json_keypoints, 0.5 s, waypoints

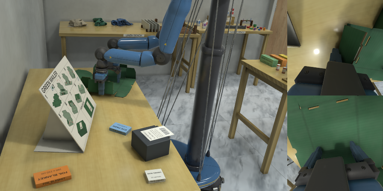R 473 -25 18, 0 24 -97, 100 -1 0, 94. L 466 197 25, 1 0 -100, -1 -100 0, 0. Base. Camera 56 1596 671, 11 -91 -41, -99 -15 6
{"right": {"points": [473.0, -54.8, 133.9, 416.4, -24.8, 17.6, 530.2, -26.1, 17.6]}, "left": {"points": [465.7, 196.9, 145.1, 466.3, 187.3, 25.0, 466.6, 207.3, 25.1]}, "base": [0.0, 0.0, 0.000]}

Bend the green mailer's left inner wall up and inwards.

{"right": {"points": [472.8, -54.2, 118.7, 416.0, -23.1, 2.7, 529.9, -24.4, 2.5]}, "left": {"points": [468.4, 192.5, 157.5, 468.4, 182.5, 37.5, 468.7, 202.6, 37.5]}, "base": [-0.2, -0.2, -0.001]}
